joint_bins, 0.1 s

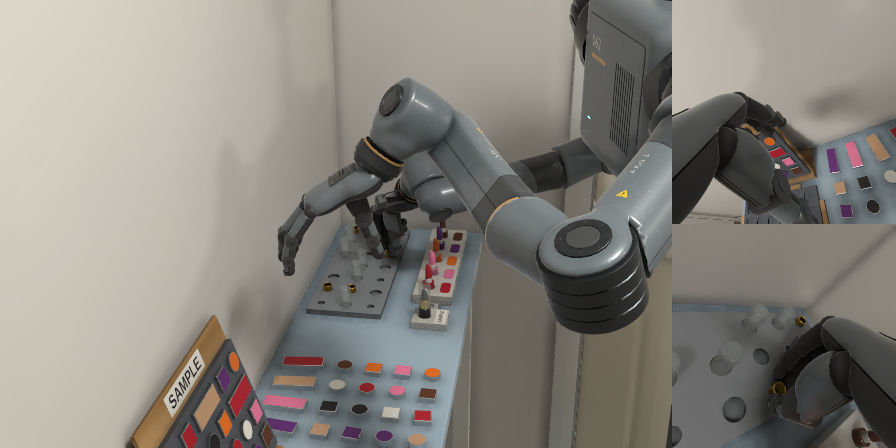R joints -21 27 -8 109 -14 -76 82, 387 -442 19, -1 0 -100, 40 -92 -1, 17, tips 17 30 124, 25 64 125, 6 64 125, -13 40 66. L joints 49 54 -58 131 34 -90 79, 514 75 274, 0 0 -100, -100 0 0, 96, tips 17 13 122, 29 -106 123, 6 -107 125, -18 -107 121. Torso joints 823. Base. Camera 552 1168 821, -4 -91 -42, -100 6 -4

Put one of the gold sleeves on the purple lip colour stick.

128 128 128 128 128 128 128 22 128 129 128 128 128 128 128 128 128 128 128 128 128 128 128 128 128 128 128 255 128 128 128 128 128 128 128 128 128 128 128 128 128 128 128 128
